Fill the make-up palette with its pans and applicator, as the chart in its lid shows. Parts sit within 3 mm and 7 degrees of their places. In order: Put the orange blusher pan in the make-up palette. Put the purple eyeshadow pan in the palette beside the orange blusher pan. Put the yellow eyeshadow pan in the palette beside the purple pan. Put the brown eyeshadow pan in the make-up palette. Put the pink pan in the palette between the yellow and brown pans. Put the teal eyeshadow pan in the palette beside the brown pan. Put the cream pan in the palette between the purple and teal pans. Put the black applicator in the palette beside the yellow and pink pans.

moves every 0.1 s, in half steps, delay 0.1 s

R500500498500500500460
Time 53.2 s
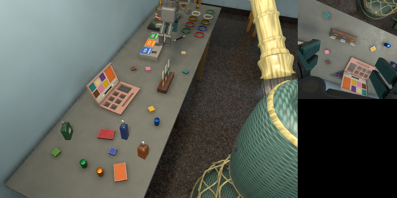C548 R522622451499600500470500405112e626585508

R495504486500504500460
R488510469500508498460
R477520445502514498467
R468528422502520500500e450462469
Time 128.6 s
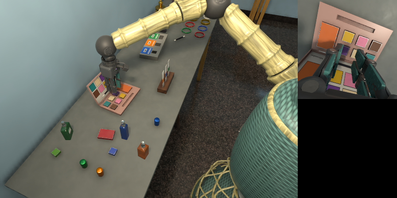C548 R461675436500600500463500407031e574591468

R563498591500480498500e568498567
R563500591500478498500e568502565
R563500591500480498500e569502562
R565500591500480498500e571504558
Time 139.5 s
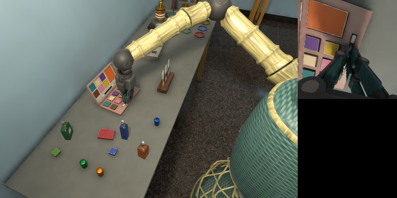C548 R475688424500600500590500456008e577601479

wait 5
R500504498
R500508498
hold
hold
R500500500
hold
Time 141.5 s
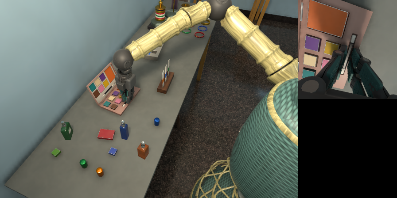C548 R475687424500600500590500456014e578600478

R518436491e518468497
R529420484e528460499
R533422482e530458498
R531436482500500498540e526464497
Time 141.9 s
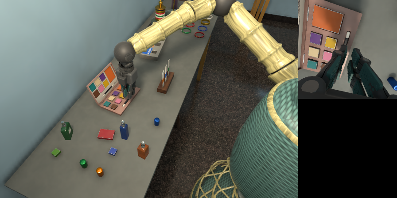C548 R479673421499600500590501456014e583592478

R523454487500500498540e518474499
R516470493500500498540e512486499
R508488496500500498540
R502498498500500500540
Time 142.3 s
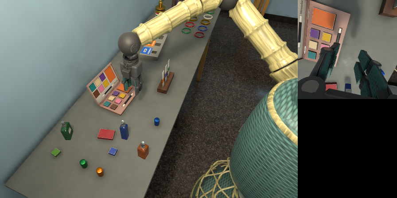C548 R484664419500600500590500456058e586588478

R498500498500500500540
R500498500500500500522
hold
R500500500
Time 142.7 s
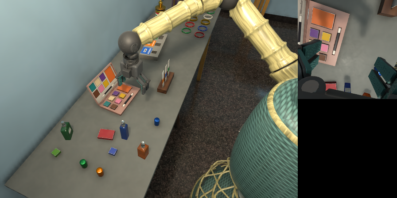C548 R484664419500600500590500456112e586588478

hold
hold
hold
hold
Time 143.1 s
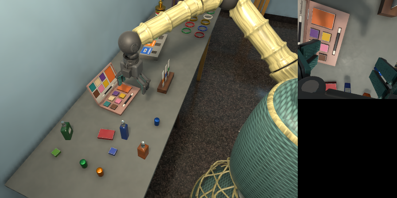C548 R484664419500600500590500456112e586588478

hold
hold
hold
hold
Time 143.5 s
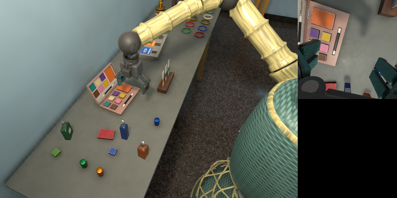C548 R484664419500600500590500456112e586588478

done
